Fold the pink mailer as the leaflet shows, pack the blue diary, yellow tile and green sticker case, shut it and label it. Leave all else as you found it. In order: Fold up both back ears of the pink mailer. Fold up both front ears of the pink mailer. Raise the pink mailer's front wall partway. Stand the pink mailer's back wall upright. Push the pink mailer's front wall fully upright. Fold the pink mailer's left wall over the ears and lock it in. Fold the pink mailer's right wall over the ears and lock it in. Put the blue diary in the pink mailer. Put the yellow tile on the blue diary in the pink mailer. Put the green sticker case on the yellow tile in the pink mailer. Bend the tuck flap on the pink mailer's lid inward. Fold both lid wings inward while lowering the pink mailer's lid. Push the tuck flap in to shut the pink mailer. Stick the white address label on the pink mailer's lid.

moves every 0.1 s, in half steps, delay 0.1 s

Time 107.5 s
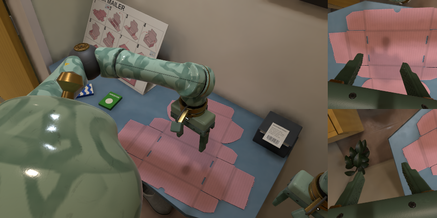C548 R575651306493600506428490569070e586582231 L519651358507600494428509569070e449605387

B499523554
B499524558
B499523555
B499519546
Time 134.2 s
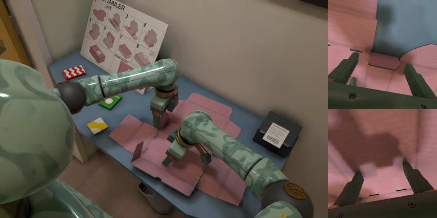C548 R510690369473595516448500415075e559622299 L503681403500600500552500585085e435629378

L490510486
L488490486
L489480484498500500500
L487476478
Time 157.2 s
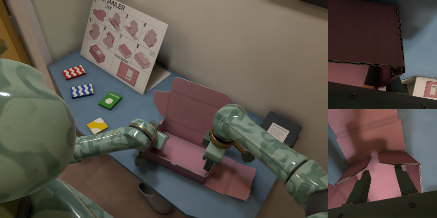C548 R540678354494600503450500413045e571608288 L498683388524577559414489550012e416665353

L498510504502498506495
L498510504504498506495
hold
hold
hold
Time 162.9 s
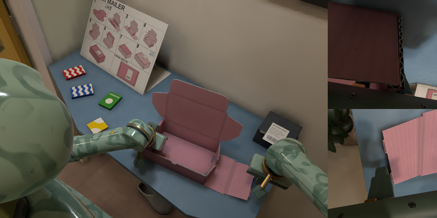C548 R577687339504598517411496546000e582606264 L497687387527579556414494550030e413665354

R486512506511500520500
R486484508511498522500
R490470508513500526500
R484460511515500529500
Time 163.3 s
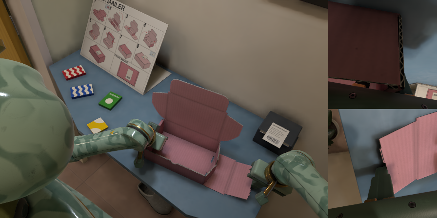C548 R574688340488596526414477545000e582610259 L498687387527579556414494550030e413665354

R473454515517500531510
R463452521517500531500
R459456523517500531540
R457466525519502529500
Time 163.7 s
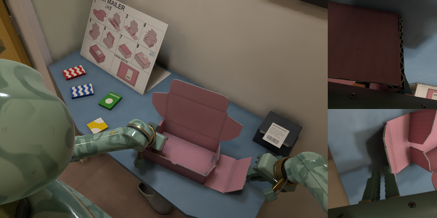C548 R568678343467587537422452541024e583611254 L498687387527579556414494550030e413665354

R457478525519504525525
R461492523519506517500
R467500523518508511500
R479502515512506504500
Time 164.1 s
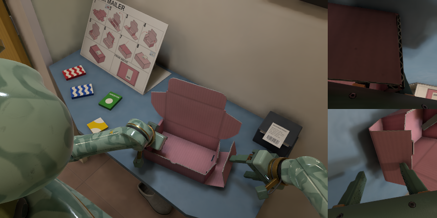C548 R559674348456574551432435535064e583614251 L497686388527579556414494550030e413665354

Re502496498
hold
hold
R496514504506500514503
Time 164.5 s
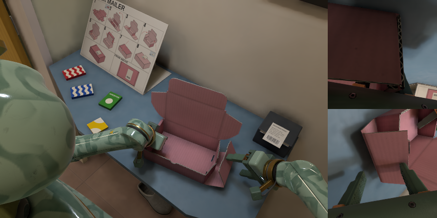C548 R557674349456572554434434534064e583614251 L497687388527579555414494550030e413665354

R490526508513500526496
R488528510515500527500
R486522512511502522493
R498500500500500500500 L500500500500500500500
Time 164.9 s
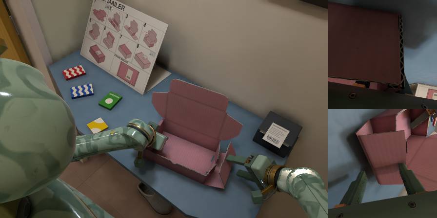C548 R557677350448563558442424530053e582620250 L498687387527579556414494550030e414665354

hold
R496502498
R494502498
hold
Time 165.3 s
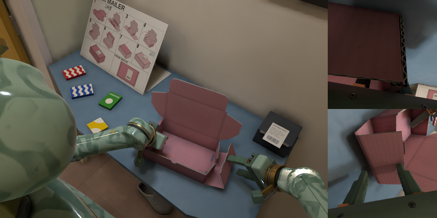C548 R557677351449563559442424530053e582620250 L498686387526580555414494550030e414665354

R500498498500500500500
Re502490504
R498500498
R500498500e498506496
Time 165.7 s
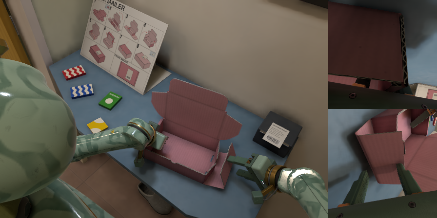C548 R557676350449563559442424530053e582619250 L498686387526579555414494550030e414665354

Re498508498
hold
Re504484506
R498500500e508468512
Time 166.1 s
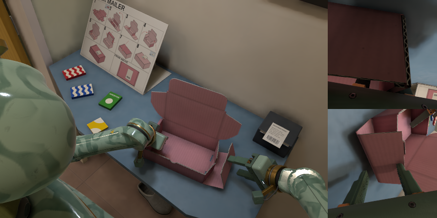C548 R557677350449563559442424530053e581619250 L498686387527579555414494550030e414665354

Re508462514
Re506464514
Re503466516
R500502500e501468516
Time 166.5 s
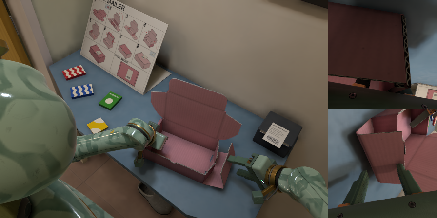C548 R557676350448562559442424530053e583610253 L498686387527579555414494550030e414665354

Re501468518
R500502498
hold
hold
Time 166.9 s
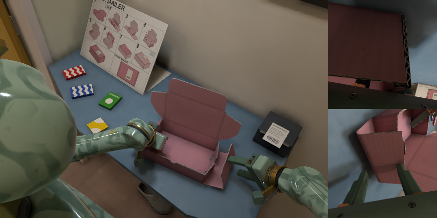C548 R557676350448562559442424530053e583606255 L498686387527579555414494550030e414665354

hold
R492508504498500498507 L500508502
R484516507498498498510 L500514504
R480518509
R482518511500500498495
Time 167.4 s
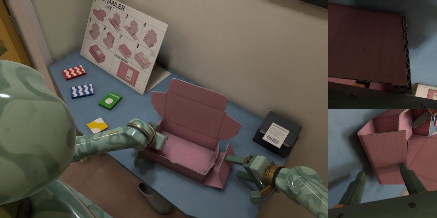C548 R556678351449563558442425530063e583607257 L498687387527579555414494551030e414665354

R484510511
R484502511500502498500e498508504
R490500508500502498500e500506500
hold
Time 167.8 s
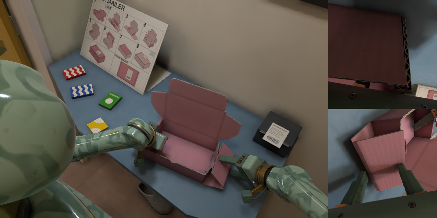C548 R552680353450563559441425530058e583608259 L498687387526580554414494551030e414665354

hold
hold
hold
hold
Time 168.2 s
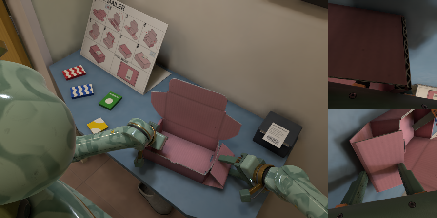C548 R551680353450564559441425530058e583608259 L498687387526580554414494551030e414665354

R488492508498500496494
R476482513496500492492e499472518
R465474519492498486500e495456536
R457472523487496482496e488434556
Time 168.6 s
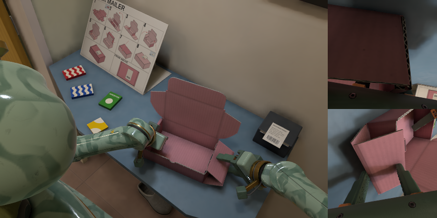C548 R549678354454567558437429532051e583605260 L497687387526580554414494551030e414665354

R455482523485498473500e475414577
R457492521485502465500e455390597
R471498515489504466500e437386596
R486500508491504468500e433410580
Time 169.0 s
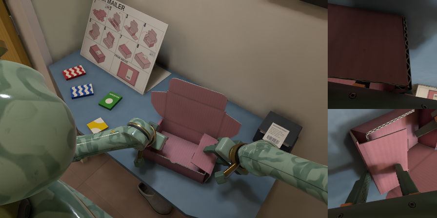C548 R540674359470581550423448538047e577587276 L498687387526580554414494551030e414665354

R496500504495504478500e459450543
hold
hold
hold
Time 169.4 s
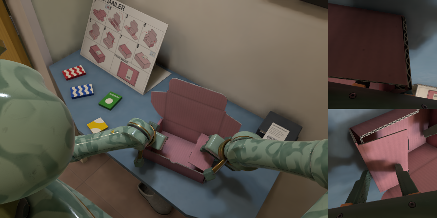C548 R539674360483585549418460541047e568575287 L498687387526580554414494551030e414665354

hold
hold
R496508508497502482500e500516510
R496516514495504462496e499532520
R499518516500506454500e495544530
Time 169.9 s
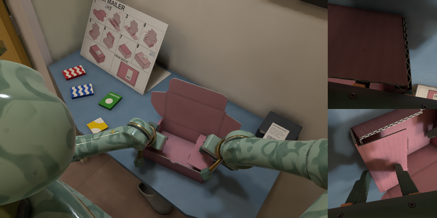C548 R539676361495588547414472543043e568578289 L498687387526580554414494551030e414665354

R506522512502504454500e491546532
R510530510504502454500e489560536
R510536508504502454500e485564538 L500510504
R510536506503500458500e483562533
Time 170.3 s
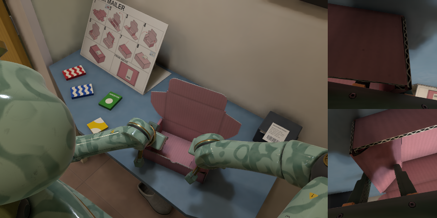C548 R540680363523584549411499545043e566586294 L498687387526580554414494550030e414665354

R508532504503498466500e485556524
R506520502503500480500e490536514
R504508500500500494500
hold
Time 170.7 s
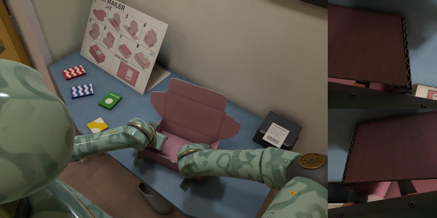C548 R541685364540576551412516545043e563597300 L498687387526580554414494550030e414665354

hold
hold
R506500498498500496482e502506498
R512498496496500494469e504508496
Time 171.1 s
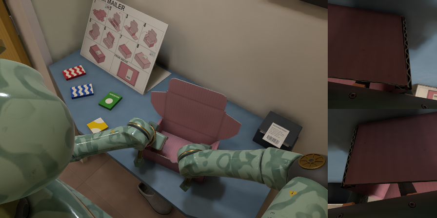C548 R542685363540576551412517544034e563598299 L497687388526580554414494550030e414665354

R510500496e506510494
R510506496496502494490e504514496
R506502500496502496493e504512496
R508500500498502500492e508512490
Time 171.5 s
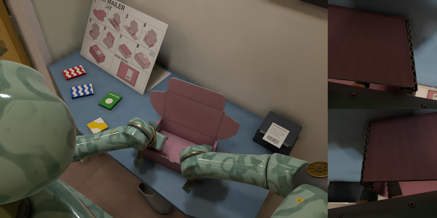C548 R543685362540576551412517544016e565599297 L497687388526580554414494550030e414665354

R508502500500502502493e510516486
R508504500500502500493e508518488
R508506500500502500494
R510508500500504498494
